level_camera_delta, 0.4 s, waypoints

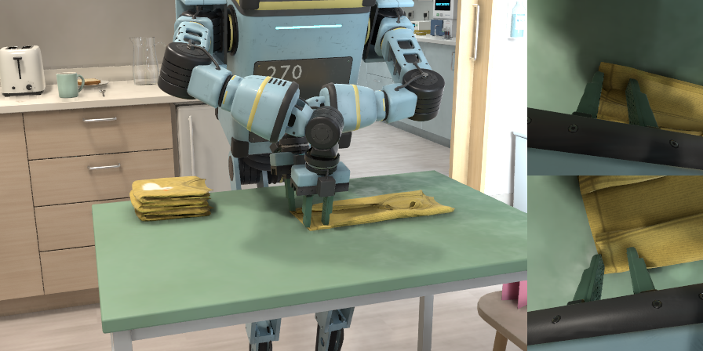R 100 452 1305, -7 98 19, 96 2 28, 30. L 72 452 1410, 7 98 -21, 96 -1 28, 30. Base. Camera 469, -1 26 97, 100 2 0

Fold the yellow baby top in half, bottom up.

R502503500500500500493 L502504500501500500493 B500500500
